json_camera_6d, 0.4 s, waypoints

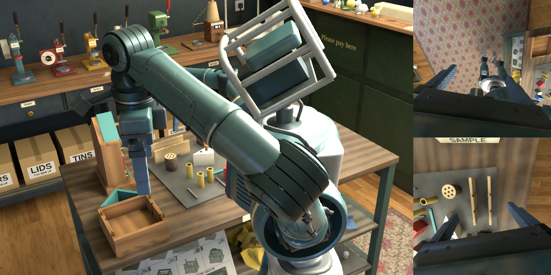R -160 -54 1773, -4 93 35, -65 -29 70, 110. L -105 51 756, 5 88 48, -9 -47 88, 110. Base. Camera 935, -5 -88 -48
{"right": {"position": [-0.160, -0.054, 1.773], "rotation": [-0.762, 0.198, -0.617, -0.646, -0.295, 0.704], "gripper": 0.110}, "left": {"position": [-0.105, 0.051, 0.756], "rotation": [-0.995, 0.085, -0.051, -0.085, -0.471, 0.878], "gripper": 0.110}, "base": [0.000, 0.000, 0.000]}

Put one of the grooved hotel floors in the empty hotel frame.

{"right": {"position": [-0.177, -0.041, 1.791], "rotation": [-0.841, 0.271, -0.469, -0.540, -0.364, 0.759], "gripper": 0.110}, "left": {"position": [-0.105, 0.052, 0.756], "rotation": [-0.995, 0.086, -0.050, -0.085, -0.471, 0.878], "gripper": 0.110}, "base": [0.000, 0.000, 0.000]}
